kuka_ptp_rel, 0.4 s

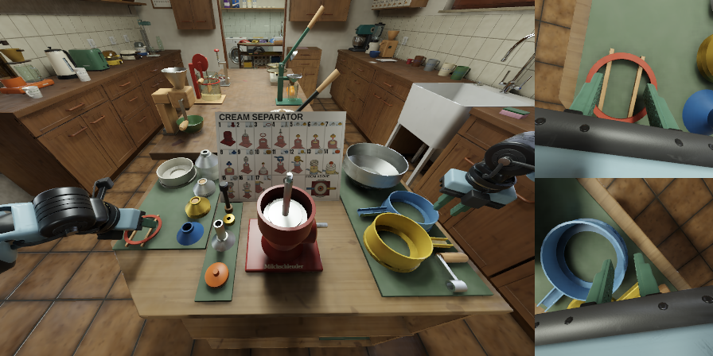R joints 129 73 -105 94 -96 78 52, 523 -503 891, 15 -10 -98, -50 -86 1, 28. L joints 119 74 -106 120 -122 59 57, 505 369 838, 46 1 -89, 2 -100 0, 56. Torso joints 379. Base. Head 0 42. Camera 208 0 1288, 74 0 -67, 0 -100 0

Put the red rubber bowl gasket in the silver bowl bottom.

L: PTP_REL {A1 -0.61, A2 0.01, A3 -0.17, A4 -0.09, A5 -0.87, A6 -0.76, A7 0.07}
L: GRIP(67.7)
